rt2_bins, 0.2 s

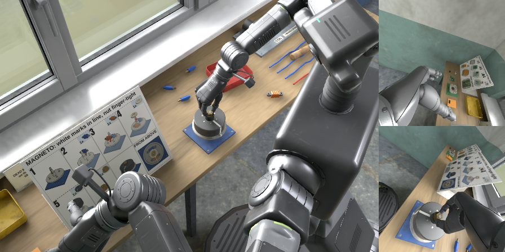R 365 -167 126, 0 -1 -100, 42 91 -1, 5, tips 16 33 125, 15 61 126, 7 44 66, -10 41 58, -22 41 53. L 376 479 462, 76 -1 -65, 12 -98 14, 96, tips 15 12 123, 21 -106 124, 4 -106 125, -13 -107 122, -28 -104 102. Base. Camera -7 601 1237, 30 -50 -81, -87 -49 -2

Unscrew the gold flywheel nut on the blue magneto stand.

0 128 128 128 128 127 172 255 128 128 128 128 128 128 128 128 127 128 128 127 128 129 127 128 128 128 128 128 128 0 128 128 128 128 128 128 128 128 128 128 128 128 128 128 128 128 128 128
